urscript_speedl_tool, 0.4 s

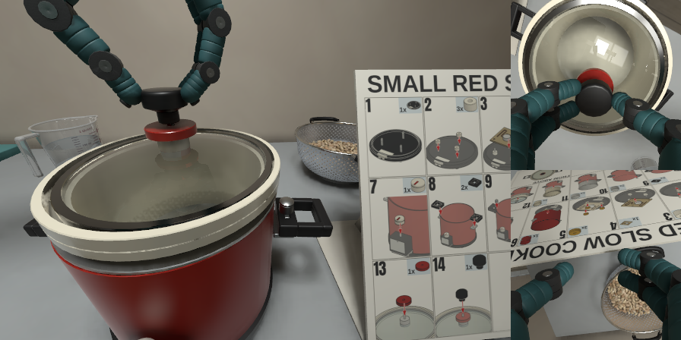R 350 -28 263, 0 100 0, -100 0 4, 40, tips 0 -29 146, 12 28 147, -12 28 146. L -77 16 174, 0 100 0, -90 0 -44, 27, tips 0 23 145, 12 -21 146, -12 -22 146. Base. Head -4 29. Camera 274, 0 48 88, 100 0 0

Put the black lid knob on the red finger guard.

speedl(in_tool([0.000, 0.000, 0.000, 0.00, 0.00, 0.00]), a=5) # right
rq_move(173) # right
set_thumb([0.000, 0.000, 0.000]) # right
set_index([0.000, 0.000, 0.000]) # right
set_middle([0.000, 0.000, 0.000]) # right
speedl(in_tool([-0.001, 0.000, -0.003, 0.01, 0.00, 0.07]), a=5) # left
rq_move(180) # left
set_thumb([0.000, 0.018, 0.000]) # left
set_index([0.000, -0.016, 0.001]) # left
set_middle([0.000, -0.016, 0.001]) # left
set_base([0.000, 0.000, 0.000])
set_head([0.00, 0.00])
